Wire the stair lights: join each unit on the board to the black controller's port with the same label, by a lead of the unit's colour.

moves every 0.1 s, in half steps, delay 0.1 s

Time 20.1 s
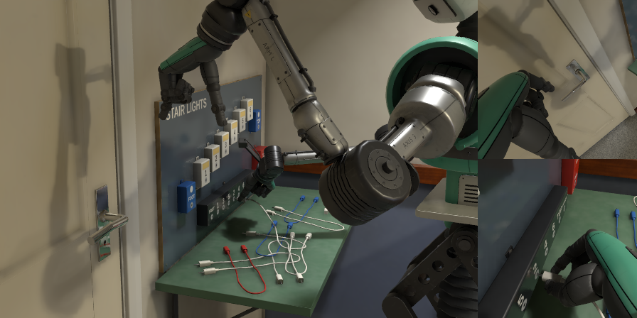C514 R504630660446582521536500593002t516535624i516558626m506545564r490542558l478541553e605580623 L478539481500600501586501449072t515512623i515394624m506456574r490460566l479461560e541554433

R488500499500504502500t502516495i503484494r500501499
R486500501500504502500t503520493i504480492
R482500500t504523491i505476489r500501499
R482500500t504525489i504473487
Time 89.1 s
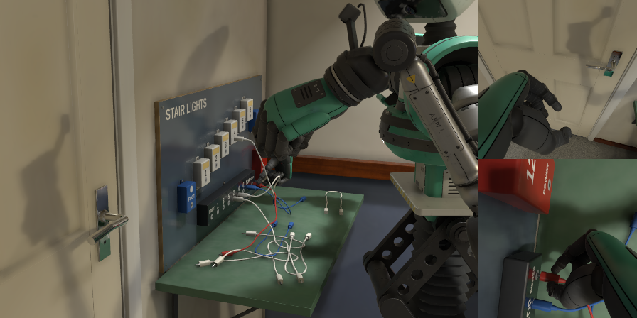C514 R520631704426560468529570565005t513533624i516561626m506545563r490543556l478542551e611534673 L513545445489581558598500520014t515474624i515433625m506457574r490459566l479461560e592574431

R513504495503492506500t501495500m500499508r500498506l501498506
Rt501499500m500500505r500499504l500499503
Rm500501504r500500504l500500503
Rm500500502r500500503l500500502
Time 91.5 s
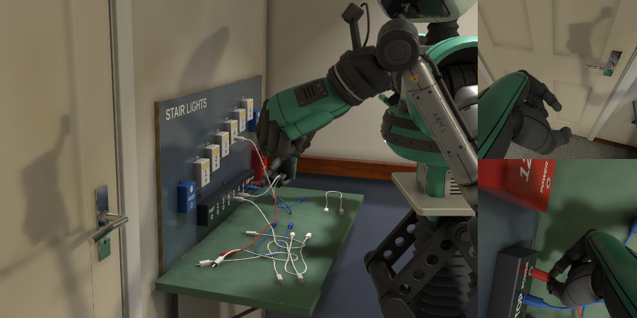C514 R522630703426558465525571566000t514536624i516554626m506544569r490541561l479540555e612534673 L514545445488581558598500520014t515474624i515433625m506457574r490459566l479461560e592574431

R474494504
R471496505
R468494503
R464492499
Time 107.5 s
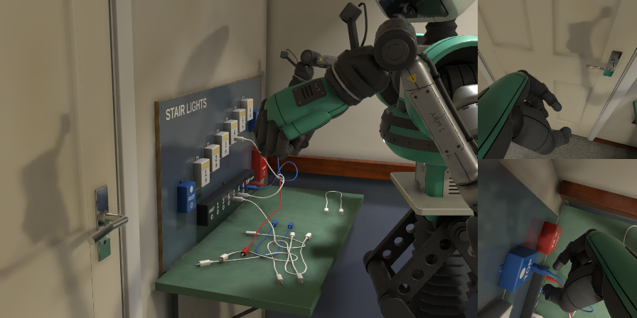C514 R531573722435569467525560576014t516527624i515567625m507544568r490541561l478540555e626535671 L513545445488581558598500520014t515474624i515433625m506457574r490459566l479461560e592574431

R491500409563516472500m500500502l500500503
R492520393559522475500m500500502r500500502l500500502
R497540379552528483500t499500500m500500502r500500502e481490506 Le498500500
R504554378541528490500m500500502e458494514
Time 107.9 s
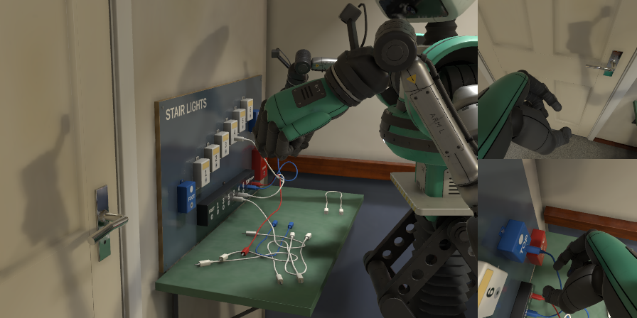C514 R530577702447584510546518587014t515526624i515567625m506543572r490539565l478540558e628532670 L513545445489581558598500520014t515474624i515433625m506457574r490459566l479461560e592574431

R507560386531526493500m500500502r500501501e438494516
R507558404522522496500l501499501e428496513
R505552424514518497500
R505536450508512499500
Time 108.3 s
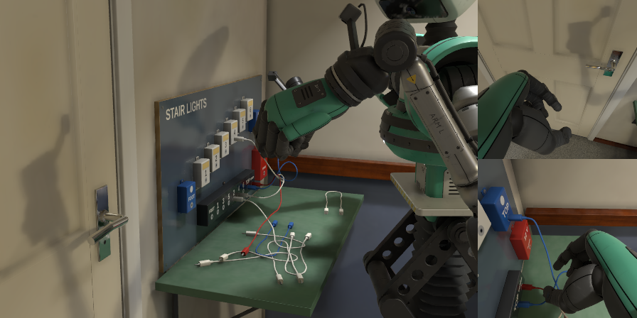C514 R531588683453582534560501580014t515526624i515567625m506543574r490540566l479539559e615532673 L513545445489581558598500520014t515474624i515433625m506457574r490459566l479461560e592574431

R504518476
R503506494500502498500
hold
hold
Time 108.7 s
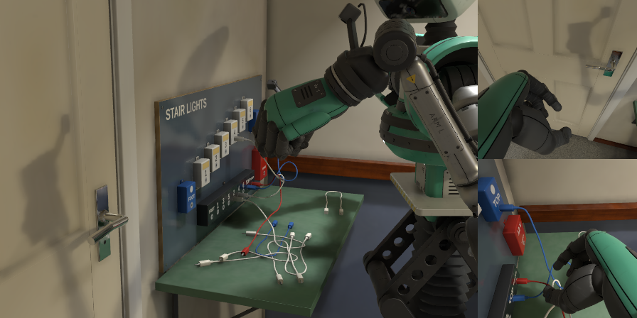C514 R531590680455581537562500578014t515526624i515567625m506543574r490540566l479539560e612532673 L513545445488581558598500520014t515474624i515433625m506457574r490459566l479461560e592574431

R500500500498500500500
R499504494496500502500
R497512486490500503500
R496524474484500502500
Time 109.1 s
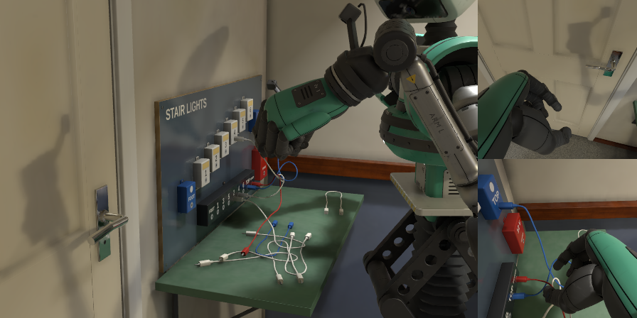C514 R531592678454582534562503578014t515526624i515567625m506543574r490540566l479539560e612532673 L513545445489581558598500520014t515474624i515433625m506457574r490459566l479461560e592574431

R496534461476502504500
R493542449467502505500
R494546435461504506500
R498550419453508506500
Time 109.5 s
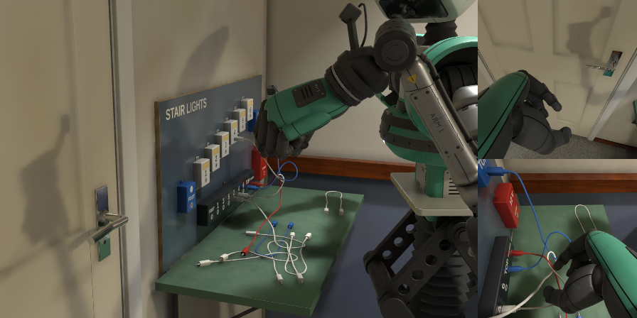C514 R529600667451585516564523574014t515526624i515567625m506543574r490540566l479539560e610532674 L513545445489581558598500520014t515474624i515433625m506457574r490459566l479461560e592574431

R501550406447512505500
R502548392441518504500
R505542380436526502500
R511532368430532499500
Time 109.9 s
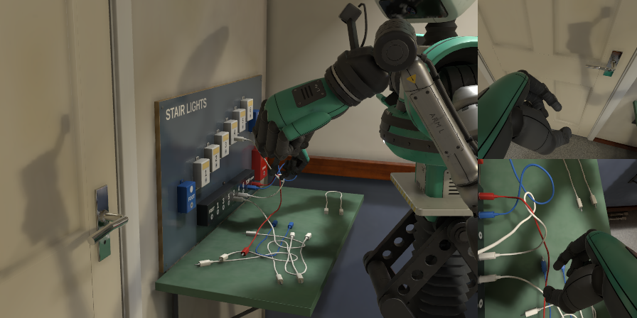C514 R529611644447584488571551549014t515526624i515567625m506543574r490540566l479539560e606533674 L513545445489581558598500520014t515474624i515433625m506457574r490459566l479461560e592574431

R513520361426540495500
R514506355425548489500
R512492354425554483500
R508476358424560475500
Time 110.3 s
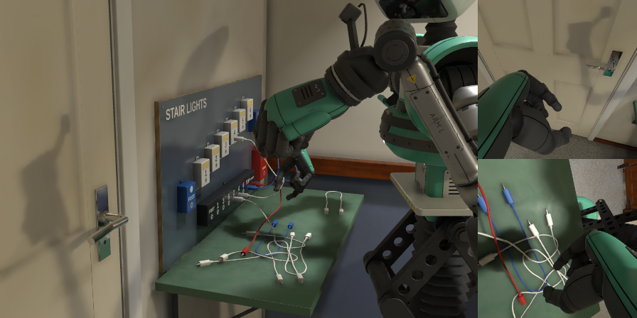C514 R531612612443574465581558491014t515526624i515567625m506543574r490540566l479539560e602533674 L513545445489581558598500520014t515474624i515433625m506457574r490459566l479461560e592574431

R503464368425566467500
R495454379428572459500
R488448392432574451500e476500500
R481448408435576446500e476498498
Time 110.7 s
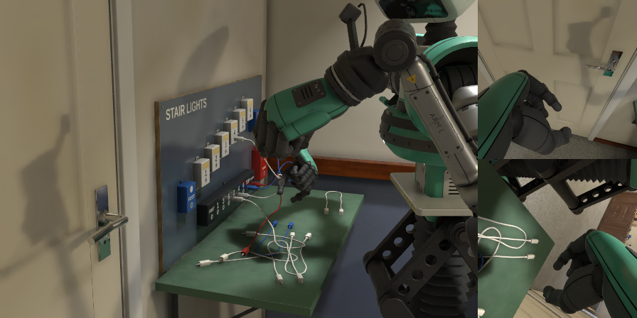C514 R530604586443570457570514430014t515526624i515567625m506543574r490540566l479539560e597534673 L513545445489581558598500520014t515474624i515433625m506457574r490459566l479461560e592574431

R471450425439578440500
R467460441444576432500
R464468456451574429500
R463482470455572427500
